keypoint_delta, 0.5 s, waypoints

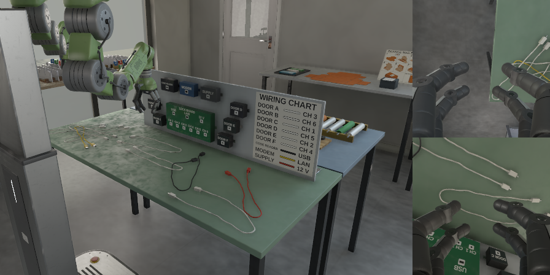R -270 456 1480, 0 100 0, -97 0 25, 42, tips 18 -34 147, 18 24 147, -18 24 147, -18 -24 147. L -787 397 1957, 0 100 0, 76 0 -65, 42, tips 18 34 147, 18 -24 147, -18 -24 147, -18 24 147. Base. Camera 665, 0 37 93, 100 0 0

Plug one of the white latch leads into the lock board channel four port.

R476541499469500526530499474t500514500i500495500m500495500r500505500 L500501500476499520524499480t500486500i500505500m500505500r500495500 B500500500
